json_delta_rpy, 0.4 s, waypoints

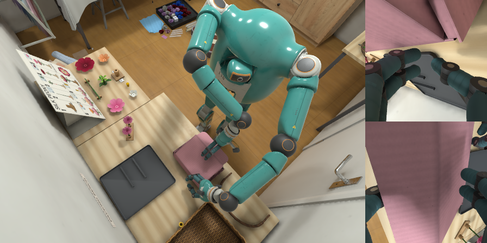R 447 149 115, 49 -10 -87, 85 -16 50, 83, tips 0 -51 146, 12 49 147, -12 50 147. L 615 164 67, 5 -66 -75, 68 57 -46, 12, tips 0 15 146, 12 -14 147, -12 -14 146. Base. Camera 796 190 1050, -36 -24 -90, -66 75 7

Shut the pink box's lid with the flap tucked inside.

{"right": {"position": {"x": 28.7, "y": -6.1, "z": -3.7}, "rotation": {"roll": 1.9, "pitch": 8.5, "yaw": 0.2}, "thumb": {"thumb_x": 0.0, "thumb_y": -0.2, "thumb_z": -1.0}, "index": {"index_x": 0.0, "index_y": 0.6, "index_z": 0.0}, "middle": {"middle_x": 0.0, "middle_y": 0.6, "middle_z": -0.1}}, "left": {"position": {"x": -0.9, "y": -0.3, "z": -2.0}, "rotation": {"roll": 0.0, "pitch": 0.1, "yaw": 0.0}, "grip": 0.10, "thumb": {"thumb_x": 0.0, "thumb_y": 0.2, "thumb_z": 0.1}, "index": {"index_x": 0.0, "index_y": -0.2, "index_z": -0.1}, "middle": {"middle_x": 0.0, "middle_y": 0.1, "middle_z": 0.0}}, "base": {"forward": 0.0, "left": -0.1, "turn_left": 0.0}}
